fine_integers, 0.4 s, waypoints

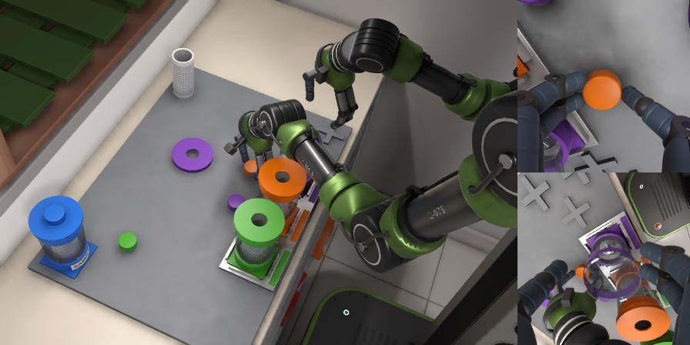R 380 -172 1019, 1 0 -100, -90 44 -1, 70, tips 0 -44 146, 12 42 146, -12 43 147. L 498 -91 840, 0 0 -100, 87 -50 0, 33, tips 0 25 145, 12 -24 146, -12 -25 147. Base. Camera 233 692 1918, 18 -57 -80, -91 -41 9
38021,-17184,101866,-16659,26592,-77,6967,0,-4439,14560,1152,4221,14646,-1152,4256,14675,49822,-9133,84007,-27139,-15765,-54,3258,0,2528,14528,1152,-2402,14642,-1152,-2479,14655,0,0,0

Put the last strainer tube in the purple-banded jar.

38026,-17182,101860,-16658,26592,-72,5674,0,-3811,14557,1152,3796,14666,-1152,3872,14681,49819,-9131,84002,-27139,-15765,-54,1452,0,1278,14162,1152,-1404,14376,-1152,-1469,14389,2,-5,-1
